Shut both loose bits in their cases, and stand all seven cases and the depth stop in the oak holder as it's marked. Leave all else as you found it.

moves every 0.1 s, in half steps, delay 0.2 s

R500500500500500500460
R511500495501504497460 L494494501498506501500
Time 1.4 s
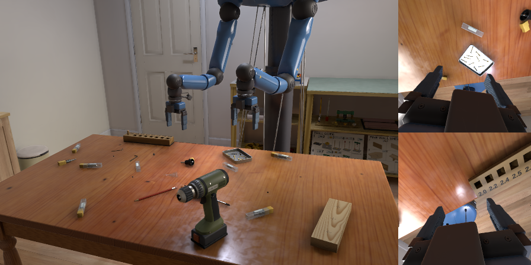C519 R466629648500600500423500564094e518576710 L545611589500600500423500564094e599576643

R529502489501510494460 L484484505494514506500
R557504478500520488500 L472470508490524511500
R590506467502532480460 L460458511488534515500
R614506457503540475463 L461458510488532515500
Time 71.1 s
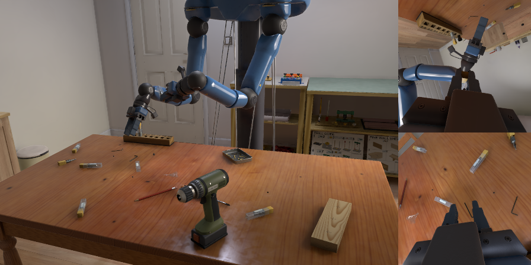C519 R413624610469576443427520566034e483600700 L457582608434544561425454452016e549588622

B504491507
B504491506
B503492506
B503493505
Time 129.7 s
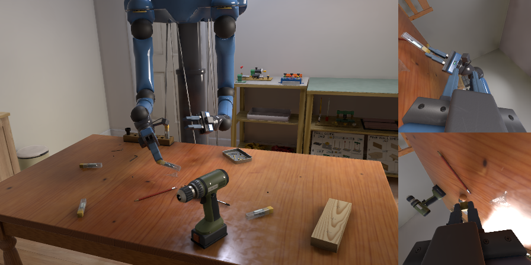C519 R453630555537563431510571570016e427594676 L479605597424477439482417553028e534600711

B444509455
B451508459
B461506467
B473504477
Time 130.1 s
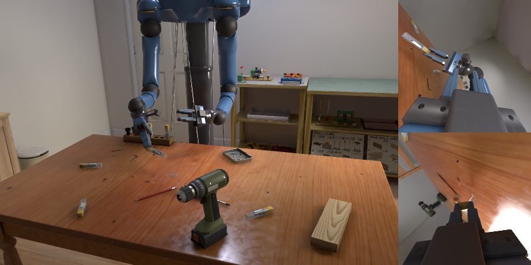C519 R438629585527562426520571567016e429594708 L470604624416477451490418556028e540600727

B487502489
hold
hold
hold
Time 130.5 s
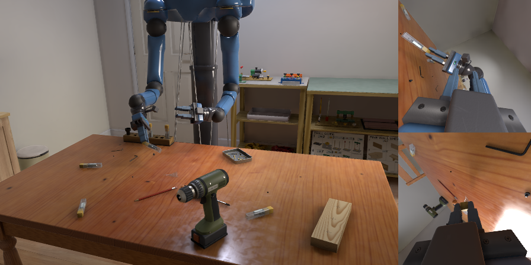C519 R435629595524562425522571566016e431594717 L468604632414477454492418556028e542600732

hold
R501494506
hold
hold
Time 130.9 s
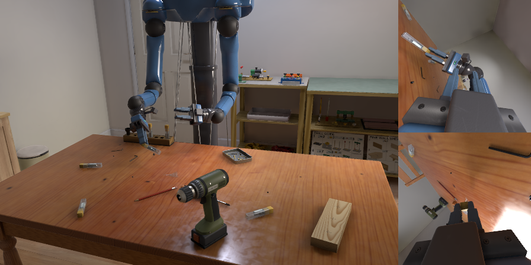C519 R434629594524562426522571567016e431594717 L468605630414477454492418556028e542600732

hold
hold
hold
hold
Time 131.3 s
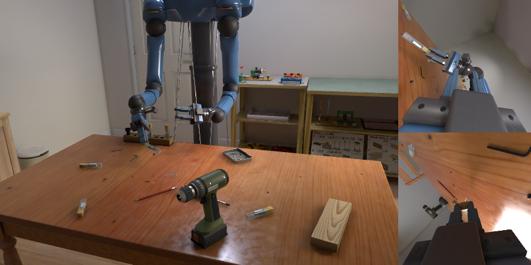C519 R434630594524563426522571567016e431594717 L468605631414477454492418556028e542600732

R488482503496500509500
R473464505493502523500
R452440514486504542500
R433418525482504558500
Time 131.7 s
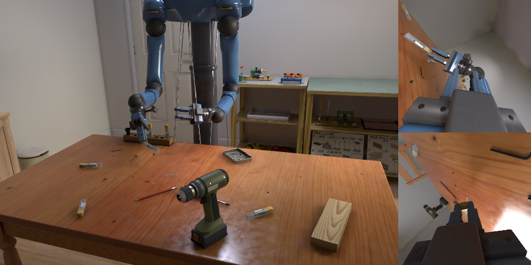C519 R431626594518562424517574565016e431595718 L468605631414477454492418556028e542600732

R424410548486502568500
R421412570490502575500
R427428591497498575500
R435446607508494573500
